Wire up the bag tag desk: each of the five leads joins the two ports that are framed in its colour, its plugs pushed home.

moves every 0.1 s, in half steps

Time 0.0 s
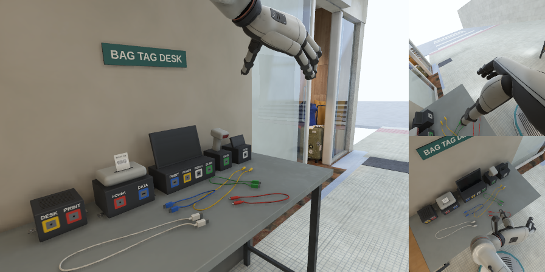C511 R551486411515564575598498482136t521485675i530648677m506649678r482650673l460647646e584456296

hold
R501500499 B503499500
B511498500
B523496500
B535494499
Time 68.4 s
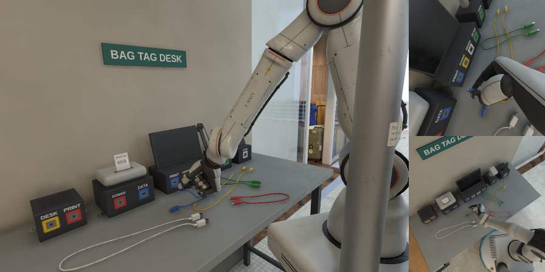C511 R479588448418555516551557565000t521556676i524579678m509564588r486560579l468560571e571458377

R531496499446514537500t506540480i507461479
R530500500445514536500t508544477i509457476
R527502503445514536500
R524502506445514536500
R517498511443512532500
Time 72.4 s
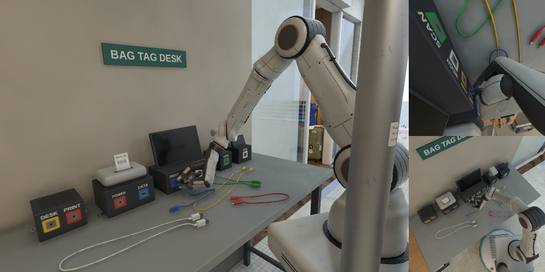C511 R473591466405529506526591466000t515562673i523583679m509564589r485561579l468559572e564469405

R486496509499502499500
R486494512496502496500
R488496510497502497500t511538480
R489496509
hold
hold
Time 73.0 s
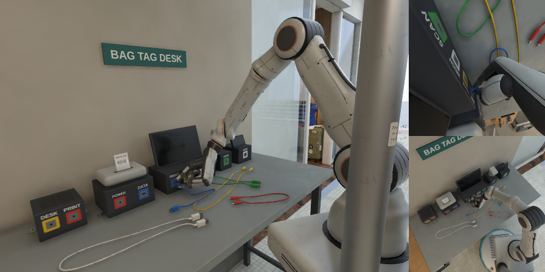C511 R472591467405532506528589464000t515563673i523584679m509564589r485561579l468559572e563470406

R493500504
R496502502
R499504499
R503506497t509529486i506461482
R504504496t503511497i502486496
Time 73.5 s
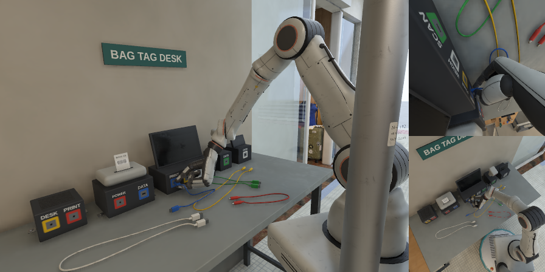C511 R472591467405531506527589464000t515562673i524583679m509564589r485561579l468559572e563469406

R504504496t499500500i499501500
R505504494t499500500i499502500
R507502493t500500499i499503500
R512502493t500500499
R520500494t501495499i499505499m500499502r500499502l500499502
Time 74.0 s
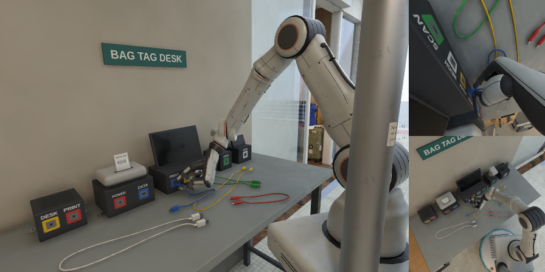C511 R474591465405531506527589464000t514558674i523586679m509564589r485561579l468559572e564469405

R520498497t504491501i499503499m500500503
R518494498t506489502i499500499m500498509r500497508l501497507
R531484496504500496500t505493502m500499506r500498505l502496506
R545476493511496491500t503499502m499499513r500498511l502498510
R541474489526482481500t501503501i500496500
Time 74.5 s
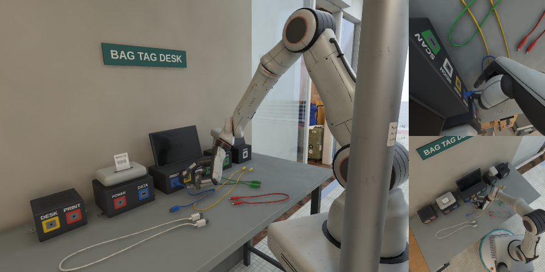C511 R482588464406534507530590468006t520547676i522587678m509562598r486558588l469555580e569465400

R525478488542468470500i500496500
R511480488548460466500t500504500i500496500m500500502
R502482489550460464500t501500500
R497486486553462467500t501509497i501491497m500500498r500500499l500500498
R497486483551462471500t500501500i500498500m500499500r500500501l501500500
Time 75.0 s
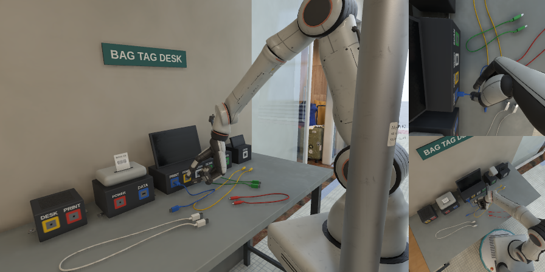C511 R486585460420559496557579521000t522552676i523581677m509562605r486557593l470556585e572460386

R495486482552462477500t501506498i501494498m500500499r500500499l501500499
R497488480552464483500t502515495i503486495m500500496r500500496l501501497
R498486476549460491500t500497501i500503501m500500501r500500501l500500501
R501484473547452500500t499497501i499504501m500500501r500500501l500499500
R502484469543444504500i499503501m500500498r500500498l500500499
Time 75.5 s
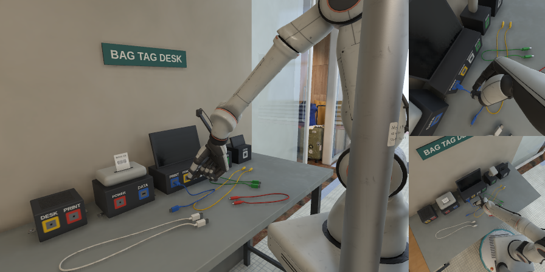C511 R486582456429570498550553569000t522556675i524577677m509561604r486557593l470556583e578457375

R502486466537440504500t501507498i501493498l501501496
R503486470533442503500t502516495i503485495m500500495r500500496
R502486474534446502500t502518494i503483494m500500496r500500496l501501497
R502486477534448502500t499495502i498506502m500500505r500500504l500499504
R501486476534446505500t499493502m500499505r500501505l500498504
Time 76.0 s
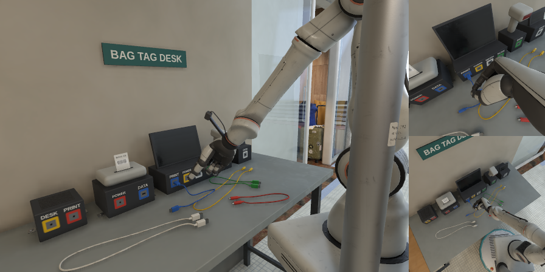C511 R486577446433572483497520598000t522558675i524575677m509562600r486557589l470556580e585456370

R499490475530442503500i498506502
R495502476518444501500m500500502r500500502l500500502
R494514480507458498500
R494520489500480497500
R496514496499494499500
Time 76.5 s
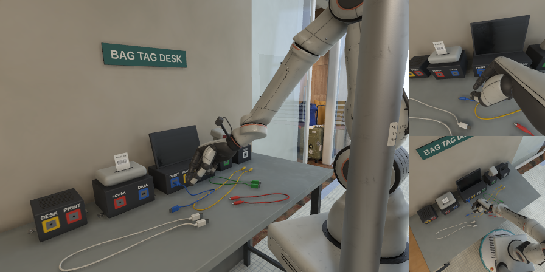C511 R485578440442576469458505591000t521552677i522581679m509561605r486557594l469555585e582456375

Rl501500500
hold
hold
hold
R487514493t500495500i499505500
R473528485500498500500t500492500i499508500
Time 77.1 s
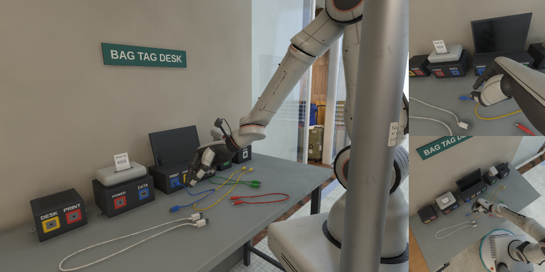C511 R485579439443575468458506590000t521552677i522581679m509561605r486557594l470555585e581457376

R457546473499496501500
R448556468499496501500
R458560474500496500500t500499500
R475552485
R491538495500498503500
